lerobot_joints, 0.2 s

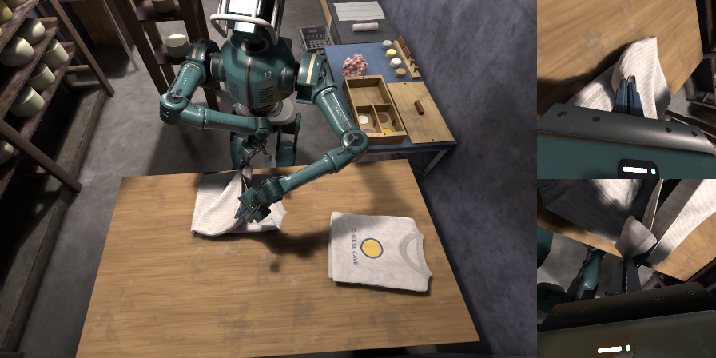R joints 101 -5 -107 107 -84 92 45, 305 17 139, 11 -35 -93, 88 -39 25, 4. L joints 84 38 -95 89 -78 48 18, 540 69 136, 17 -56 -81, -48 -76 43, 2. Torso joints 406. Base. Camera 907 297 1060, -50 -16 -85, -26 97 -3
{"right_j1.pos": 100.6, "right_j2.pos": -4.5, "right_j3.pos": -106.7, "right_j4.pos": 106.6, "right_j5.pos": -84.2, "right_j6.pos": 91.8, "right_j7.pos": 44.5, "right_grip.pos": 4, "left_j1.pos": 84.0, "left_j2.pos": 38.2, "left_j3.pos": -95.1, "left_j4.pos": 89.2, "left_j5.pos": -78.0, "left_j6.pos": 48.3, "left_j7.pos": 17.8, "left_grip.pos": 2, "t1.pos": 405.8, "forward.pos": 0.0, "left.pos": 0.0, "turn_left.pos": 0.0}

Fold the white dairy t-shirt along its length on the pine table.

{"right_j1.pos": 99.2, "right_j2.pos": -8.1, "right_j3.pos": -107.9, "right_j4.pos": 103.7, "right_j5.pos": -84.8, "right_j6.pos": 91.9, "right_j7.pos": 45.5, "right_grip.pos": 6, "left_j1.pos": 81.9, "left_j2.pos": 40.7, "left_j3.pos": -94.9, "left_j4.pos": 90.3, "left_j5.pos": -77.9, "left_j6.pos": 46.5, "left_j7.pos": 15.5, "left_grip.pos": 0, "t1.pos": 405.8, "forward.pos": 0.0, "left.pos": -0.2, "turn_left.pos": 0.0}
